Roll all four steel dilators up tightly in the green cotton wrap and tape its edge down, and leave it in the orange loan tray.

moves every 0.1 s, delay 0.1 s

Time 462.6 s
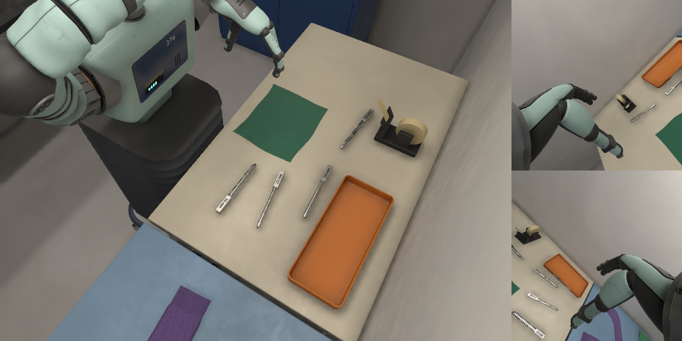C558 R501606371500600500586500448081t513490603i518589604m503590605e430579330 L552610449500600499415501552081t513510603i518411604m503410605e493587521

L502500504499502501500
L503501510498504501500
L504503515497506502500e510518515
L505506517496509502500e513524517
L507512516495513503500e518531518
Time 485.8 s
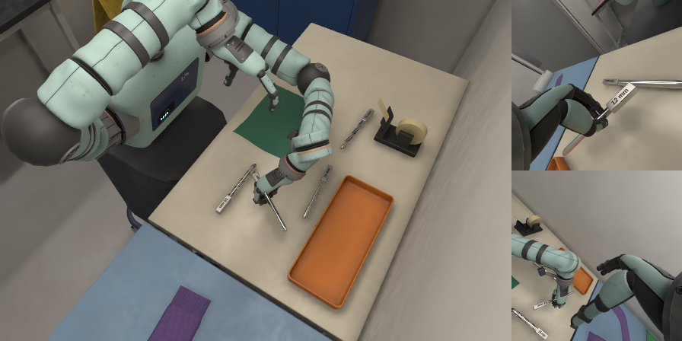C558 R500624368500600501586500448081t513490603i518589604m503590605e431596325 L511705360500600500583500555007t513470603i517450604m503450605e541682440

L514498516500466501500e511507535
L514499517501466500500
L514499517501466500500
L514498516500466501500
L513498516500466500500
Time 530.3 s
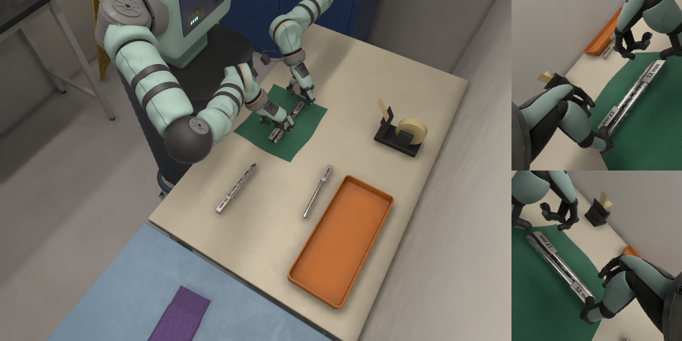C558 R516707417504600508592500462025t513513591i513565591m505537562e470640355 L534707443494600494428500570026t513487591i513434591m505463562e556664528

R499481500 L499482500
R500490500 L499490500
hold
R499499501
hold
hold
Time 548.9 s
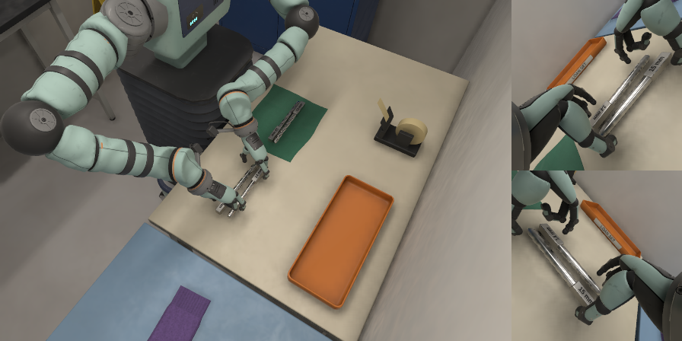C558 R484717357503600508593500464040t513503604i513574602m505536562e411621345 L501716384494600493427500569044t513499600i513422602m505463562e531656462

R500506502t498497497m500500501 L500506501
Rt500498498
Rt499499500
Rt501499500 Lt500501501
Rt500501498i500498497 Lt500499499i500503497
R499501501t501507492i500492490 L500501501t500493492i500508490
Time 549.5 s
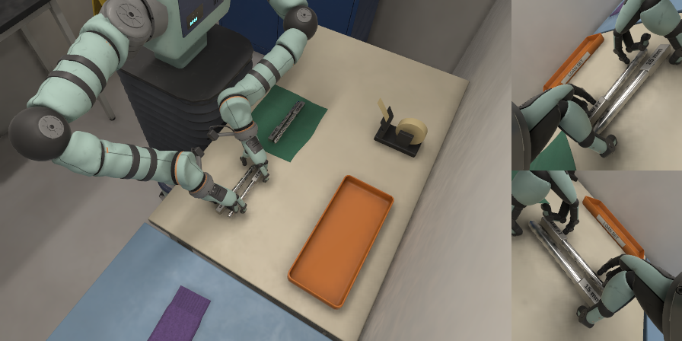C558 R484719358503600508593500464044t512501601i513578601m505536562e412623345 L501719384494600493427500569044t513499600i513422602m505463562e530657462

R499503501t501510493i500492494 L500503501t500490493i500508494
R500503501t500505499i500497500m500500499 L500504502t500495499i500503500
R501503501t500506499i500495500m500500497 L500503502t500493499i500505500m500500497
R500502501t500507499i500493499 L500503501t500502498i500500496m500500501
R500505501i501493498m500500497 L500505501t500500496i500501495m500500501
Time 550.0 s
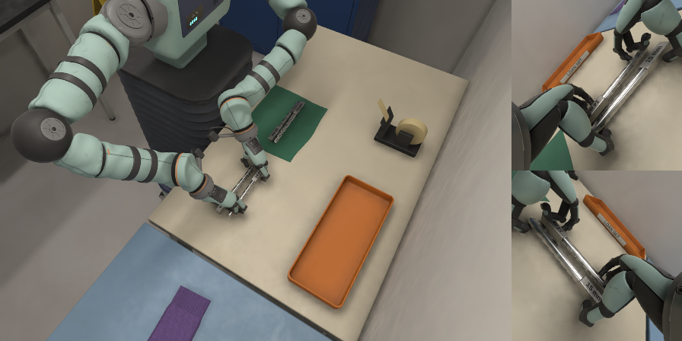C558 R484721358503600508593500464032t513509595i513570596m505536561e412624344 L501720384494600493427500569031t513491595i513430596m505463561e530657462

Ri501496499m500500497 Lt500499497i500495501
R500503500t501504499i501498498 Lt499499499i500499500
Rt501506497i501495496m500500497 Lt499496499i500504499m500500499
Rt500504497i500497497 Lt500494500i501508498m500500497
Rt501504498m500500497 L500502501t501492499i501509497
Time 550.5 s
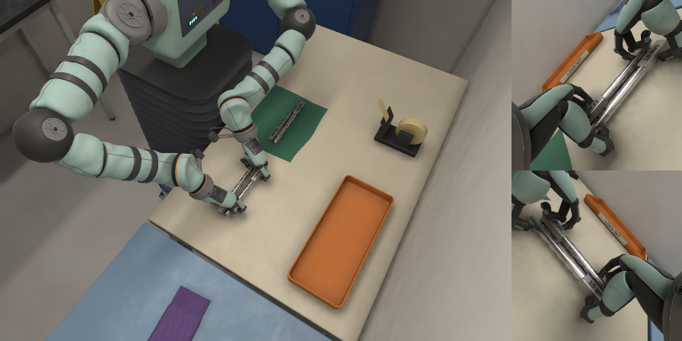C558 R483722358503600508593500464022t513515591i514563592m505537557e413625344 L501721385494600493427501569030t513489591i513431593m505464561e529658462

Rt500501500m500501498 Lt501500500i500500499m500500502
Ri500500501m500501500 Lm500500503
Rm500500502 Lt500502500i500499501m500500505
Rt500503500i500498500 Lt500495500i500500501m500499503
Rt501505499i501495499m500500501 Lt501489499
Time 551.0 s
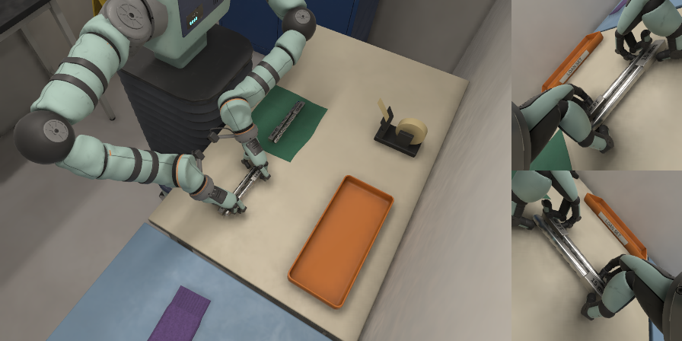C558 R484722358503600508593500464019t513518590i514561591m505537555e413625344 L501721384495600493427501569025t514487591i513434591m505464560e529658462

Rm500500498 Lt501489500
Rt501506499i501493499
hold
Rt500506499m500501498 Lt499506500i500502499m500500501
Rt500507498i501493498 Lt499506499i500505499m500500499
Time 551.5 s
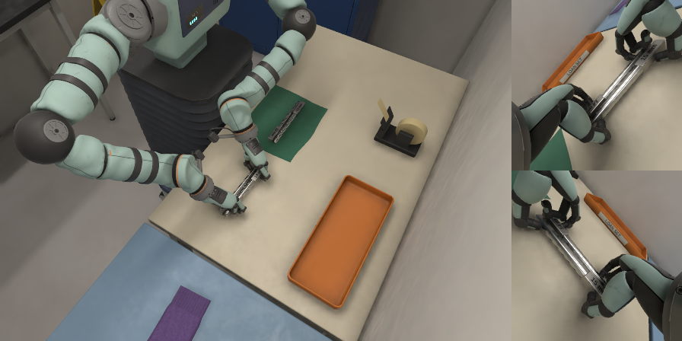C558 R484722358503600508593500464016t514520590i514559591m505537554e413625344 L501721384495600493427501569015t514476591i513434592m505463561e529658462

Lt500502498i501508498m500500497
Lt500498498
Lt500495499i501509498m500500497
Lt501495499m500500498
Li501507498m500500498
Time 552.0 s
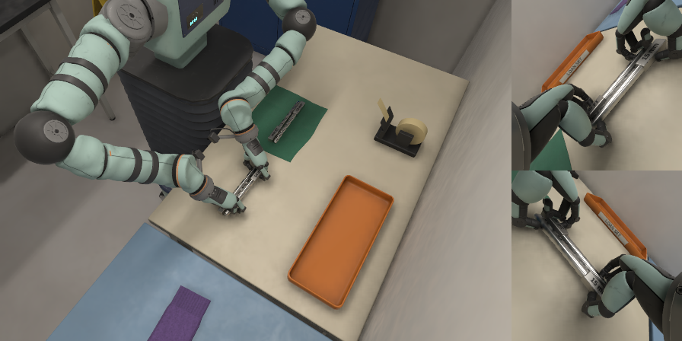C558 R484722358503600508593500464016t514520590i514558591m505538553e413625344 L501721384495600493427501569016t514480590i514438591m505463558e529658462

Lt501494499m500500498
Lm500500498
Lm500500498
Lt500494498m500500498
Lm500500498
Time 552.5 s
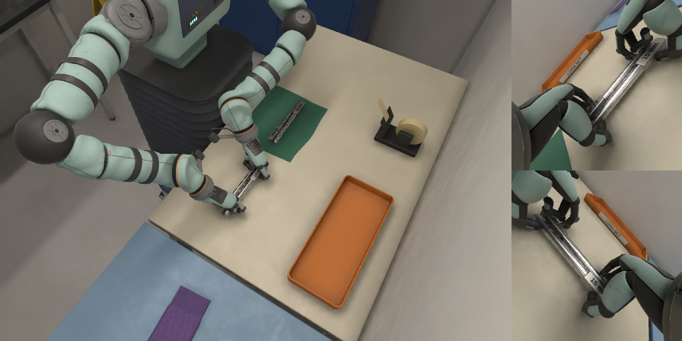C558 R484722358503600508593500464015t514520590i514558591m505538553e413625344 L501722384494600493427500569016t514479590i514439591m505462555e529658462

Lm500500498
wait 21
Lt499494498
hold
hold
hold
hold
hold
hold
hold
hold
Li501506499
hold
R500494501 L498496501
R500489501 L498491501
R500486501 L499487502
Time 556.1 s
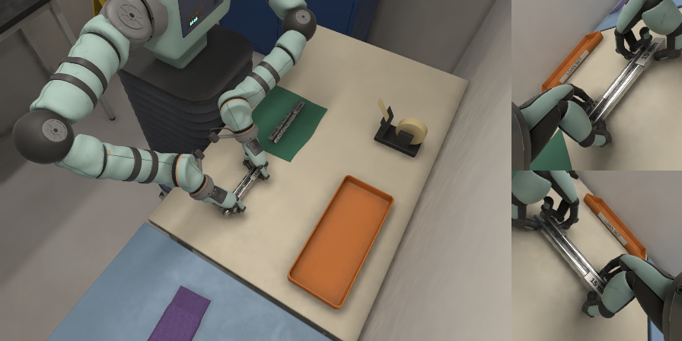C558 R484721357503600508593500464015t514520590i514558591m505538553e412625344 L501721384494600494427500569016t514480590i514439592m505462553e529658462

R500485502t500506498 L500485502
R500481502 L500481502
R499478502 L500478502
R501475504 L501475505e508482497
R505474508 L504474509e513478499
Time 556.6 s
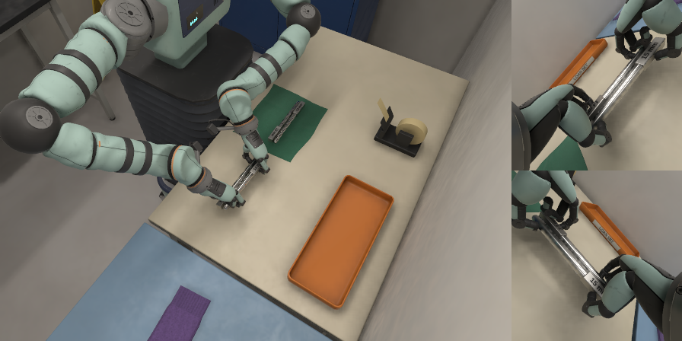C558 R484712358503600508593500464015t514520590i514558591m505538553e409619346 L501712385494600493427500569016t514479590i514439592m505462553e532654462

R510480518 L510481519e519486508
R515489529 L515489529
R519495535e525509492 L519495535i501507498
R520497536 L520498536
R520498536 L520499536
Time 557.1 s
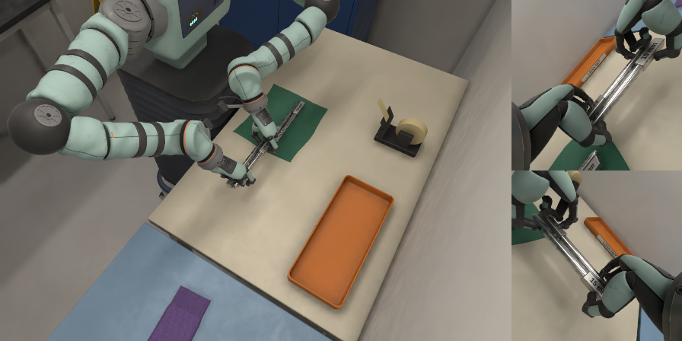C558 R491705371503600508593500464015t514520590i514558591m505538553e414618344 L508705398494600493427500569016t514479590i514439592m505462553e544648469

R518498536 L519499535
R518498536 L519499535
R519498536e541517499 L519499536e520494531
R519498536e543516502 L519499536e519492532
R519498536e543517506 L520498536
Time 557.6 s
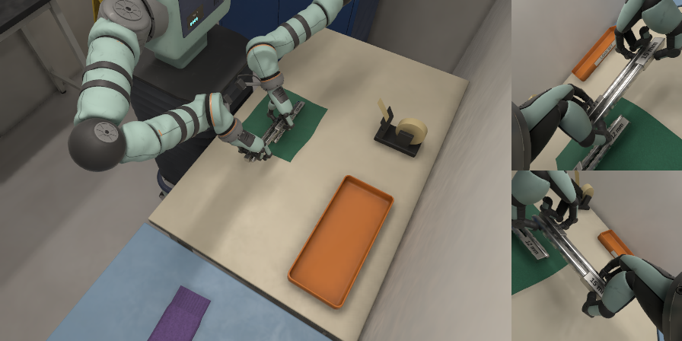C558 R503705392503600508593500464015t514520590i514558591m505538553e439629343 L520705419494600493427500569016t514479590i514440592m505462553e558646490

R519498536e543517509 L520499535
R519497536e543516512 L519499535
R519498535e542515515 L518498535
R518498533500501500500e539513517 L518498534
R515497528e531510516 L515499528500501500500
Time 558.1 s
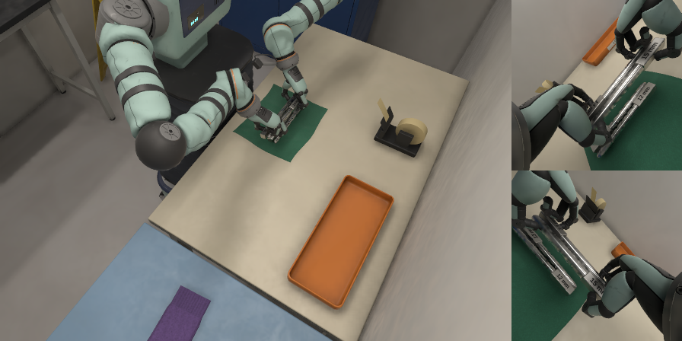C558 R512705409503600508593501463015t514520590i514558591m505538553e458637348 L529705436494600493427500569016t514479590i514440592m505462553e564643506

R510498522e523507513 L511499521
R505498513 L506498512
R501498504 L501498504
hold
hold
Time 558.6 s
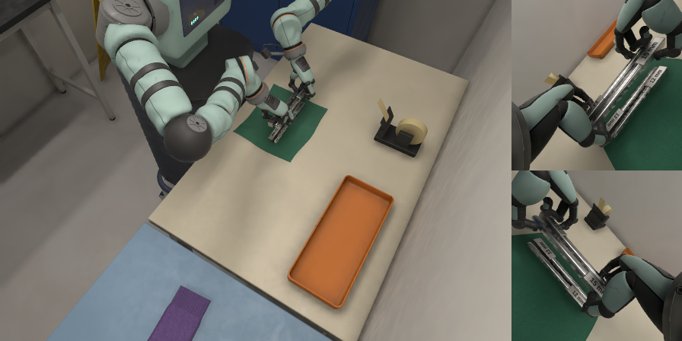C558 R516705417503600508593501463015t514520590i514558591m505538553e469640355 L534705444494600493428500569016t514479590i514440592m505462553e565641519

hold
hold
Rt499506498
hold
hold
Rt500506498
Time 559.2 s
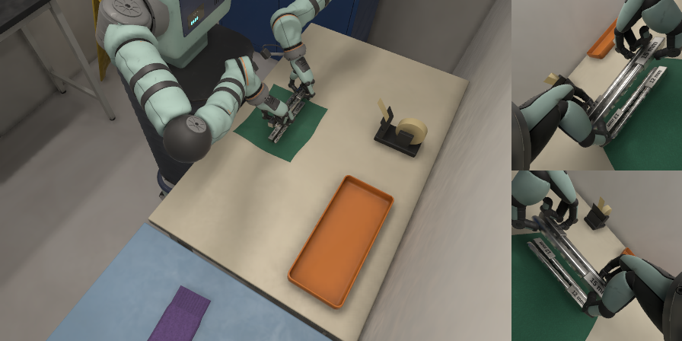C558 R516705417503600508593500463015t513520590i514558591m505538553e469640355 L534705444494600493428500569016t514479590i514440592m505462553e565641518

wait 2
Li501507497
hold
Lt500494499
Li501506498
hold
Lt500494498
hold
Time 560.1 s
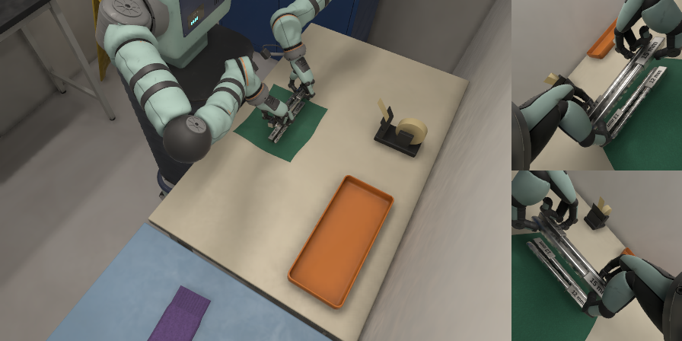C558 R516705417503600508593500463015t513520590i514558591m505538553e469640355 L534705444494600493428500569016t514480590i514440591m505462553e565641518

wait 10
R498508499 L498508499
R497518498 L497518498
R497520499 L498520498t499494498
R498517500 L499517499
R499513500 L498513500
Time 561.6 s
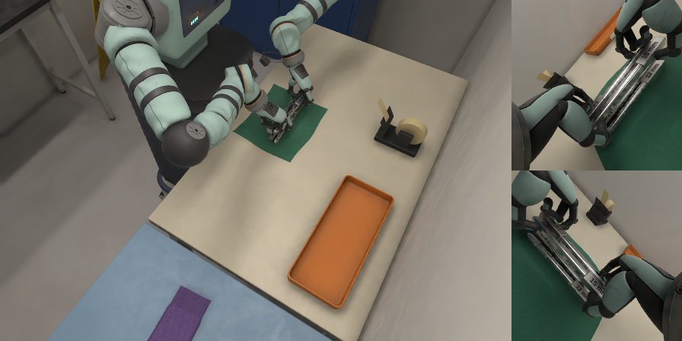C558 R516713416503600508593501463015t513520590i514558591m505538553e467647355 L533713443494600493428500569016t514480590i514440591m505462553e564647518

R499509500 L498509501t500494498
R498504501 L499504501
hold
hold
hold
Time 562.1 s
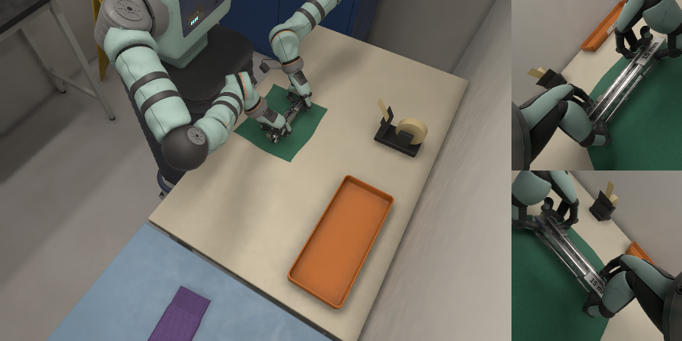C558 R515717416503600508593500463015t513520590i514558591m505538553e467649356 L533717443494600493428500569016t514480590i514440591m505462553e563650518

hold
hold
hold
L499498500
hold
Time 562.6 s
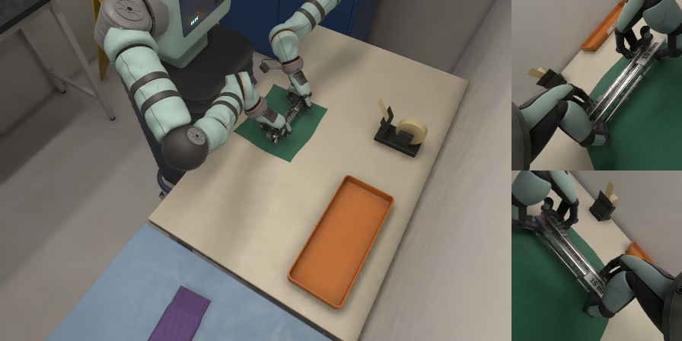C558 R515717416503600508593500463015t513520590i514558591m505538553e467649356 L533717443494600493428500569016t514480590i514440591m505462553e563650518

hold
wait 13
Rt500505498i501495498 Lt500495498i501505498
Rt500502499i500498499 Lt500498499i500502499
Rt500499500i500501500 Lt500501500i500499500
Ri500501500 Lt500501500i500499500
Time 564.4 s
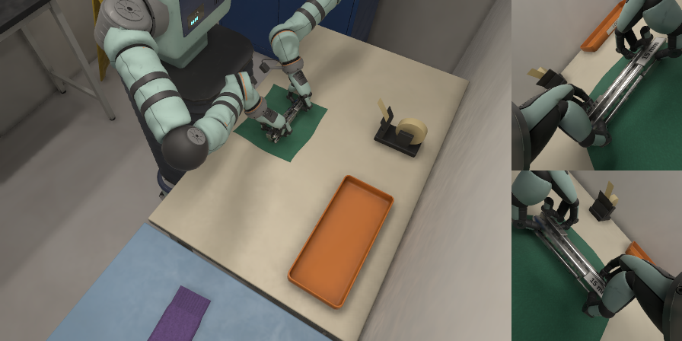C558 R515717416503600508593500463015t514520590i514558591m505538553e467649356 L533717443494600493428500569017t514480590i514440591m505462553e563650518

Rt500498500i500502500 Lt500502500i500498500
Rt500497500 Lt500503500i500498500
R500498500t499494500i499504500m500500501 Lt499505500i499496500m500500501
Rt499494500i499505500m500499504 Lt499505500m500501504
Ri499504500m500500505 Lm500500505
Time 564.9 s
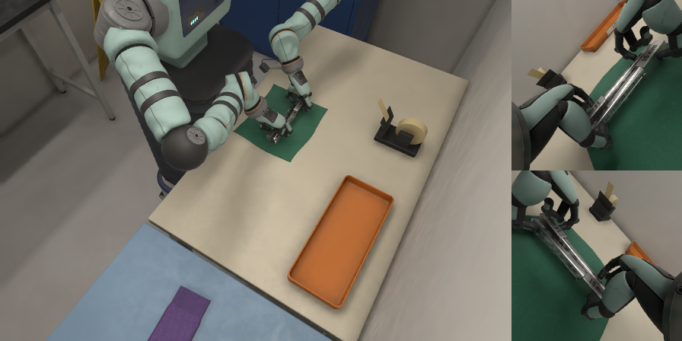C558 R515717416503600508593500463021t513516591i514562591m505538553e467649355 L533717443494600493428500569022t514483590i514436591m505462553e563650518

Rt500499500i500502500m500500505 Li500499500m500500505
Rm500500505 Lm500500505
R499497501m500499504e502496500 L499497500m500501504
R499496501m500499503e503495500 L499496500m500501503
R499493501 L499493501
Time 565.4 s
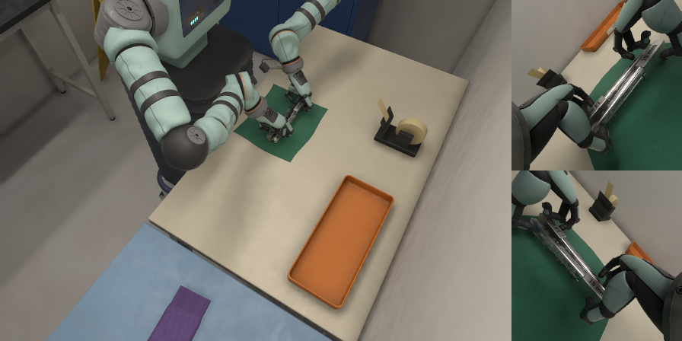C558 R516716416503600508593500463026t513513591i513566591m505537561e467647356 L533716443494600493428500569026t513487590i513434591m505463561e563649518

R499489500m500500501 L499489501m500500501
R499482500 L499482501e504486497
R499476500 L499476501
R499475500 L499475500
R499477501 L499477500
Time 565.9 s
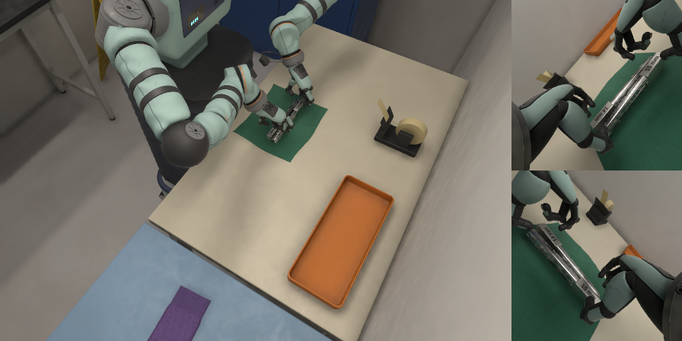C558 R515708416503600508593500463026t513513591i513566591m505537562e468641354 L533708443494600493428500569026t513487590i513434591m505463562e565642517

R500485501 L499485501
hold
R499498500
hold
hold
R499499501 Lt501501503i500498504m500500503
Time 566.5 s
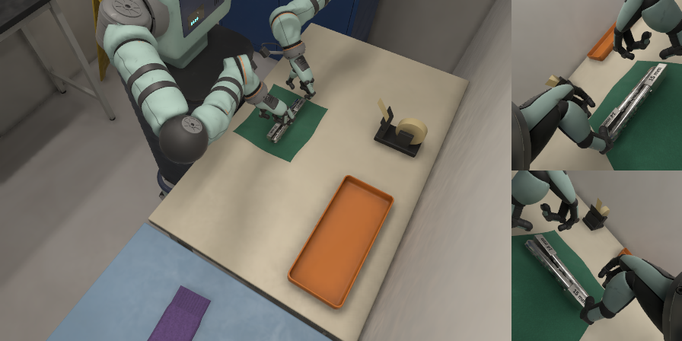C558 R515703416503600508593500463026t513513591i513566591m505537562e468639353 L533703443494600493428500569026t513487590i513434592m505463562e565640517

Lt503506509i500491510m499498516
Lt501514513i502483513m498482535
Lt499520510i503481508m499460539
Lt499517505i504489504m499450527
Lt499511501i503495500m500465510
Lt499505500i502498500m500479501
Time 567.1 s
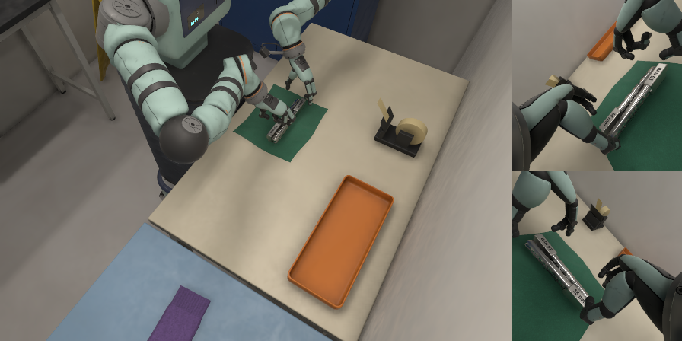C558 R515703416503600508593500463026t513513591i513566591m505537562e468639354 L533703443494600493428500569071t514505604i516413604m503431605e565640517

hold
hold
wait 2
Rt501499502i500502504m500500503
Rt501494509i500509511m499502517
Rt502485513i502518513m498518535
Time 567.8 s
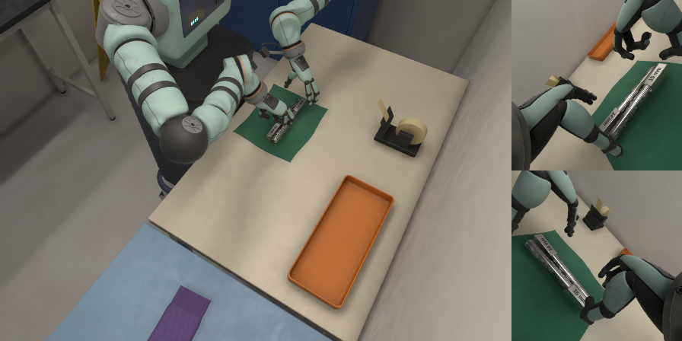C558 R515703416503600508593500463026t513513591i513566592m505537562e468639354 L533703443494600493428500569081t513510603i518411604m503410606e565640517

Rt500479510i503519508m498540539
Ri504511503m499550527
Ri503506500m500535510
Rt499496500m500521501
hold
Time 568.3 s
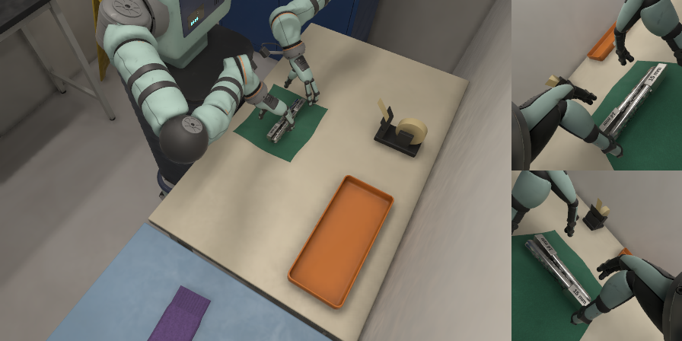C558 R515703416503600508593500463080t514492604i517588605m503582606e468639354 L533703443494600493428500569081t513510603i518411604m503410606e565640517

Rt499498500
hold
hold
hold
L498499501501501500500
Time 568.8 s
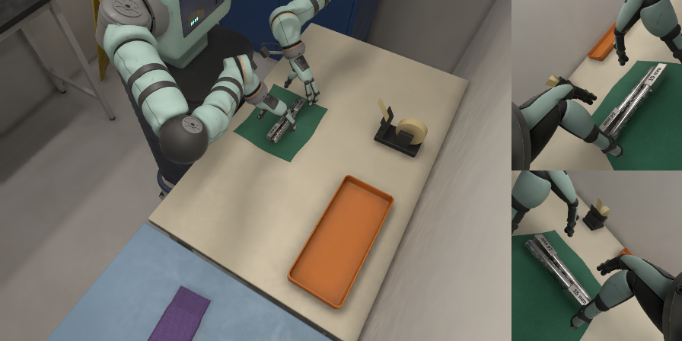C558 R515703416503600508593500463081t513489603i517589604m503590606e468639354 L533703443494600493428500569081t513510603i518411604m503410606e565640517

L496500504503504500500e499502503
L492501507505509501500e499507509
L488502511507514502500e498511514
L486502515509518503500e497514518
L484501518509523504500e495516522
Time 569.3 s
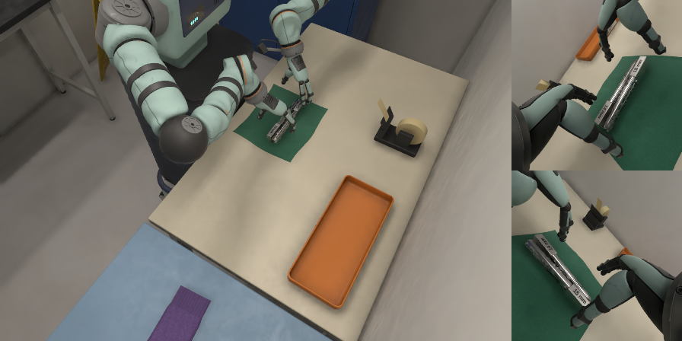C558 R515703416503600508593500463081t513489603i517589604m503590606e468639354 L529705447491600503441492580081t513510603i518411604m503410606e565643520

L482500519507527504500e494518526
L483497520505530504500e492518528
L484494520502532504500e489517530
L485493519499533503500e488516530
L487492518495532502500e487513529
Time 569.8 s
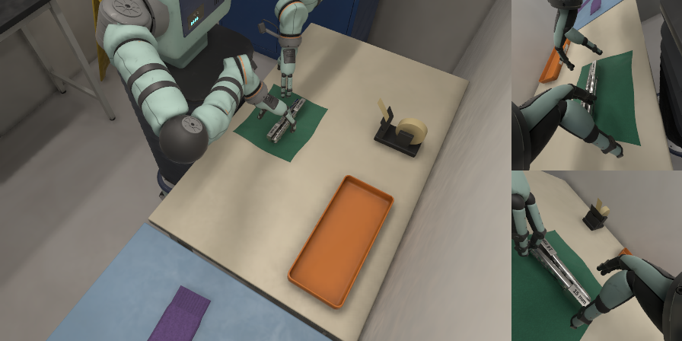C558 R515703416503600508593500463081t513489603i517589604m503590606e468639354 L520703458491598518492481598081t513510603i518411604m503410606e561652535

L489491516493530501500e487511528
L492491513491527499500e487509525
L494491511490523498500e488506522
L495492509491519498500e490505518
L497494506493514498500e493503513
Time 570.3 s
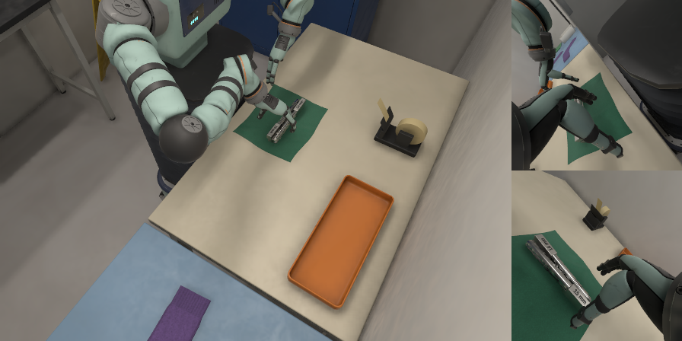C558 R515703416503600508593500463081t513489603i517589604m503590606e468639354 L516699465498600506541495591081t513510603i518411604m503410606e553658550

L498496503495509499500e495502507
L499497502
L499498501500501500500
hold
hold
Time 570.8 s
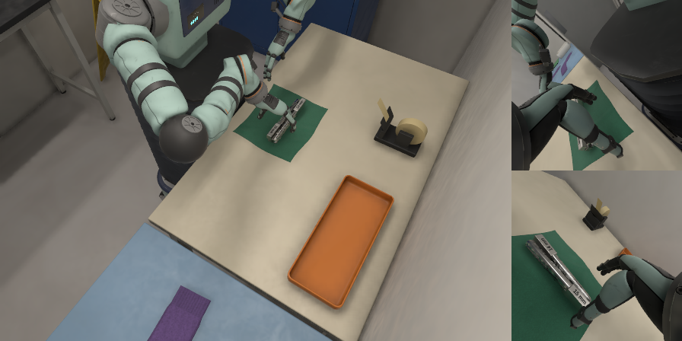C558 R515703416503600508593500463081t513489603i517589604m503590606e468639354 L515698466500600500551500586081t513510603i518411604m503410606e551658554

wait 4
Lt500496501i500501500m500501500
Lt500489501i500506501m500507500
Lt500484501i500511501m500512500
Li500514501m500511500
Lt500489500i500512500m500511500
Lt500495500i500511500m500511500
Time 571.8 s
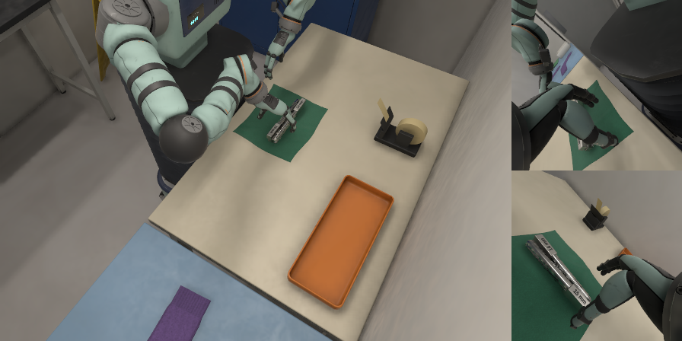C558 R515703416503600508593500463081t513489603i517589604m503590606e468639354 L515698466500600500551500586063t513496605i517422606m504420606e551658554

Lt500494500i500509500m500511500
Lt500495500i500504500m500505500
Lt500499500i501500500m500500499
Lt500495499i500503499m500501499
Lt500499500i500502500m500503500
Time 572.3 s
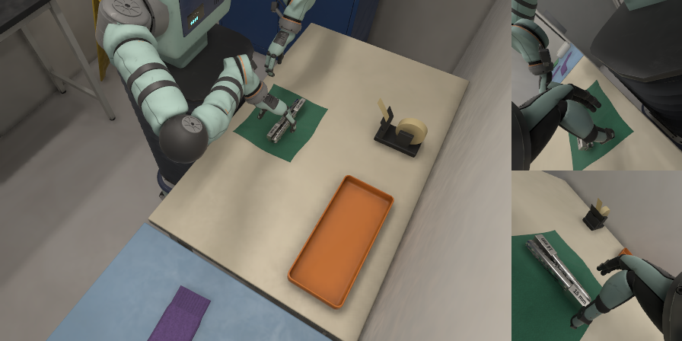C558 R515703416503600508593500463081t513489603i517589604m503590606e468639354 L515698466500600500551500586044t513488605i518433605m504431605e551658554

Lt500497500i500503500m500502500
Lt500501500i500499500m500502500
Li500499500m500501500
Lt500501500i500499500
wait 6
R497499504500498501500
R494500512499493503500e500512503
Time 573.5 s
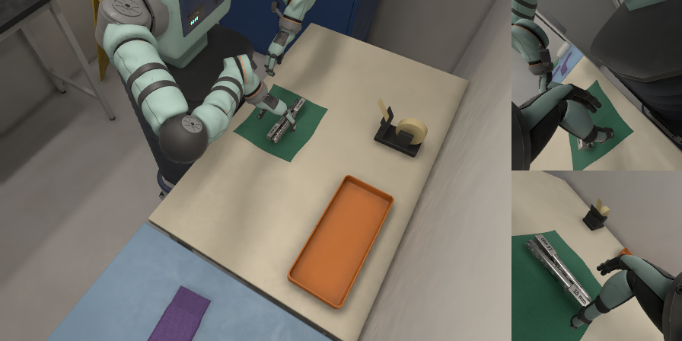C558 R515703416502600508593501463081t513489603i517589604m503590606e468639354 L515698466500600500551500586041t513487604i518434605m504434605e551658554

R490500522498487506500e499527506
R485499530498481508500e496539509
R481496534499475509500e490550513
R479492533500471509500e484557519
R479488528501468508500e478562525
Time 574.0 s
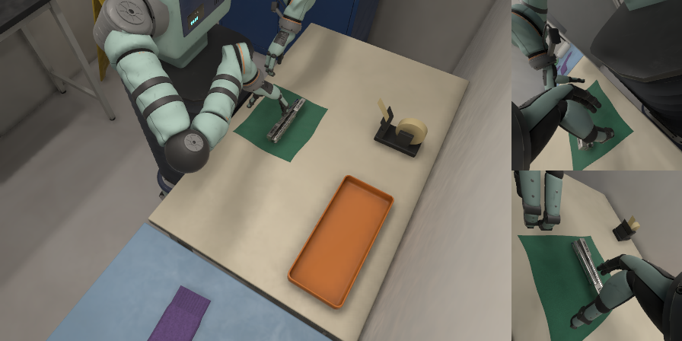C558 R508703430487599503599513497081t513489603i517589604m503590606e466655358 L515698466500600500551500586041t513487604i518434605m504434605e551658554

R479485521502465505500e470563532
R481485511504465501500e463560537
R482487499505467498500e457555542
R483491489505470495500e455547545
R483496482504474492500e456538546
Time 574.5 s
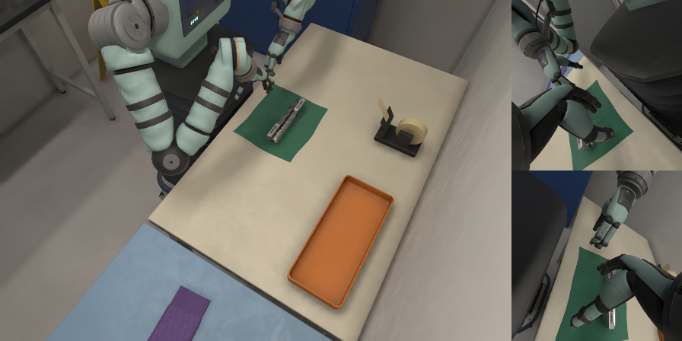C558 R497695436483598499581515557081t513489603i517589604m503590606e449688376 L515698466500600500551500586041t513487604i518434605m504434605e551658554

R483502478503479491500e459528543
R483505479502483491500e465519537
R485505482500488492500e473512530
R489505487499492495500e482506521
R494503493499496498500e491502510 L499499500
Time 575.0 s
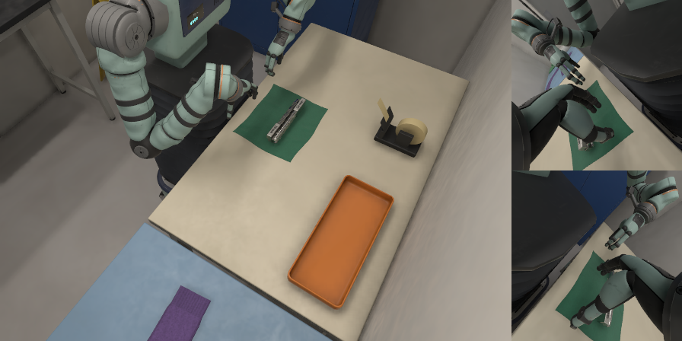C558 R490697425499600501559500581081t513489603i517589604m503590606e427702397 L515698466500600500551500586041t513487604i518434605m504434605e551658554

R497500498e497501502
Re500500499
hold
hold
R499499500
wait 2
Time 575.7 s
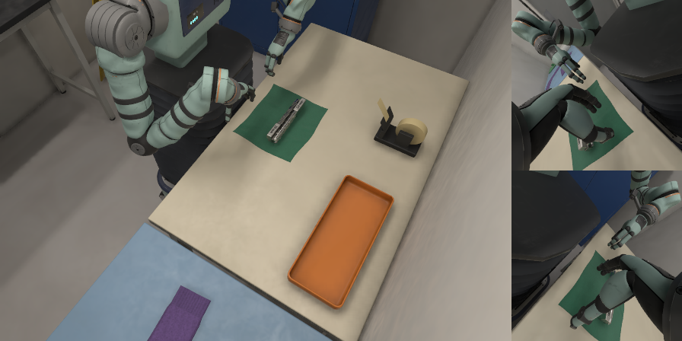C558 R489698424500600500557500582081t513489603i517589604m503590606e425702400 L515698466500600500551500586041t513487604i518434605m504434605e551658553

Rt500509501i500493501m500496499
Rt500515501i500488501m500490499
Rt500516501i500486501m500489500
Rt500513500i500488500m500487500
Rt500511500i500489500m500487500
Rt500506500i500491500m500488500
Rt500505500i500496500m500495500
